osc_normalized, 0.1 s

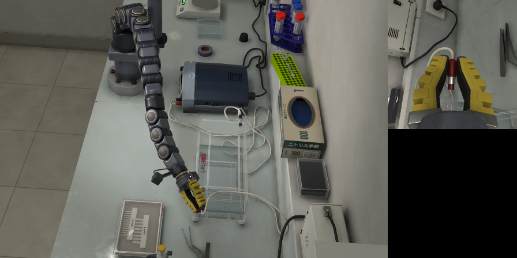R 690 296 967, 79 54 -28, -1 -45 -89, 6. Camera 1556 280 2105, -71 -1 -70, -5 100 4

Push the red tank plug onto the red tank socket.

[-0.003, 0.002, 0.002, 0.000, 0.000, 0.000, 1.00]
